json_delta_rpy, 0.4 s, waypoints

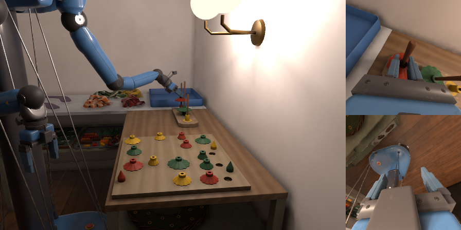R 202 -227 891, 0 0 -100, -8 -100 0, 94. L 488 744 937, 65 40 -64, 53 -85 0, 24. Base. Camera 794 -829 1276, -22 93 -29, 97 23 1

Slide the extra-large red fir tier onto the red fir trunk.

{"right": {"position": {"x": 0.1, "y": 0.1, "z": 0.0}}, "left": {"position": {"x": -0.3, "y": 0.4, "z": -34.7}, "rotation": {"roll": 0.1, "pitch": 0.0, "yaw": 0.1}, "grip": 0.45}, "base": {"forward": 0.1, "left": -0.1, "turn_left": 0.0}}
